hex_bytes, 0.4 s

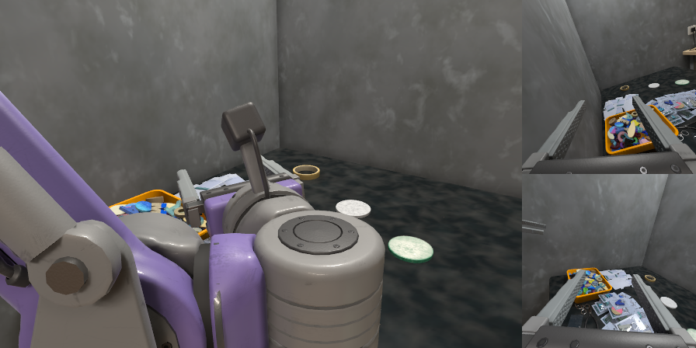R -52 150 378, -33 7 94, 94 -6 33, 80. L -465 127 583, 69 8 71, 69 21 -69, 80. Camera 451, -2 38 92, 100 4 0

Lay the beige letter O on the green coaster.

7B97E58C27EC7A0827700800800800800800800000
